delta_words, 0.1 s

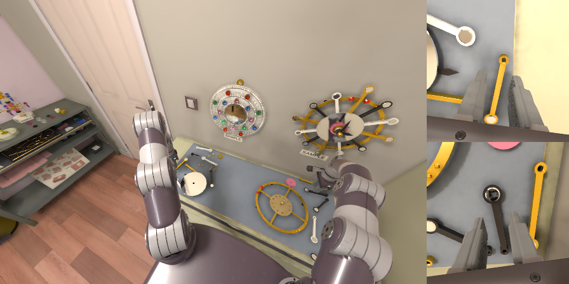R 573 741 383, 2 100 3, 28 -3 96, 30. L -252 726 519, -1 100 0, -80 -1 59, 30. Base. Camera 1607, 0 71 71, 100 0 0

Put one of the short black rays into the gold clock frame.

R right 8 down 21 near 3 tipaway 0 L right 0 B500500500
